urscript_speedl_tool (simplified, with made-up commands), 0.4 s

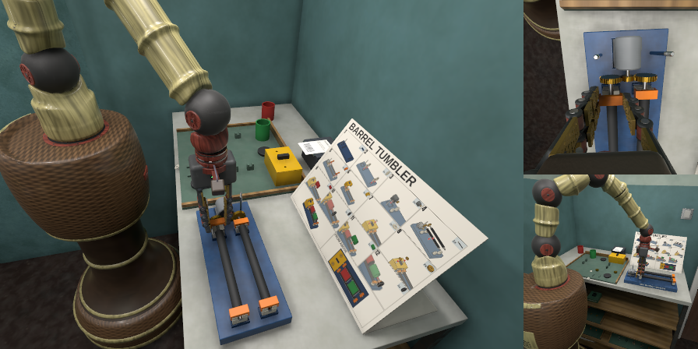R -87 506 462, 0 100 -1, 95 0 31, 36. Base. Camera 604, 3 62 78, 100 -4 0

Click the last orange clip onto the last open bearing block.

speedl(in_tool([0.004, 0.000, 0.000, 0.00, 0.00, 0.00]), a=5)
rq_move(205)
set_base([0.000, 0.000, 0.000])
